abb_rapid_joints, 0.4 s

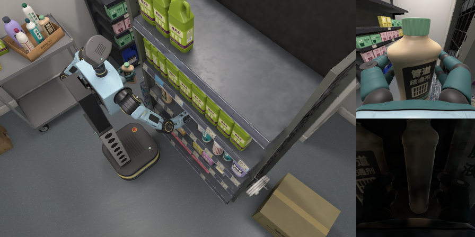R joints 23 32 -29 61 99 31 35, 677 -436 95, 94 -34 0, -34 -94 0, 64, tips 19 -39 131, 19 41 131, -19 41 131, -19 -41 132. L joints -45 31 -44 128 73 75 13, 286 198 135, 94 35 0, 35 -94 -1, 79, tips 19 48 131, 19 -47 131, -19 -47 131, -19 47 131. Torso joints 730. Base. Camera -176 -1018 1655, 28 39 -88, 77 -63 -3
T_ROB_R: MoveAbsJ [22.7,32.2,-29.0,60.7,99.1,30.7,35.2], vmax, fine, tool0;
T_ROB_R: g_MoveTo 64.2;
T_ROB_R: Set_thumb [18.6,-39.2,131.4];
T_ROB_R: Set_index [18.6,41.2,131.4];
T_ROB_R: Set_middle [-18.6,41.4,131.4];
T_ROB_R: Set_ring [-18.6,-40.5,131.7];
T_ROB_L: MoveAbsJ [-44.6,31.1,-44.2,128.1,73.0,74.5,13.0], vmax, fine, tool0;
T_ROB_L: g_MoveTo 78.8;
T_ROB_L: Set_thumb [18.6,47.7,130.8];
T_ROB_L: Set_index [18.6,-47.3,131.3];
T_ROB_L: Set_middle [-18.6,-47.2,131.4];
T_ROB_L: Set_ring [-18.6,47.4,131.2];
Set_torso [730.3];
Set_base [0.0,0.0,0.0];

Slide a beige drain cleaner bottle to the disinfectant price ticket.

T_ROB_R: g_MoveTo 57.3;
T_ROB_R: Set_thumb [18.6,-28.9,131.4];
T_ROB_R: Set_index [18.6,44.3,131.4];
T_ROB_R: Set_middle [-18.6,45.2,131.4];
T_ROB_R: Set_ring [-18.6,-30.2,131.6];
T_ROB_L: MoveAbsJ [-44.6,31.1,-44.2,128.3,73.0,74.5,12.9], vmax, fine, tool0;
T_ROB_L: g_MoveTo 63.9;
T_ROB_L: Set_thumb [18.7,20.3,128.1];
T_ROB_L: Set_index [16.6,-8.4,125.3];
T_ROB_L: Set_middle [-20.6,-8.3,125.4];
T_ROB_L: Set_ring [-20.6,10.4,125.2];
Set_base [0.0,-0.1,0.0];
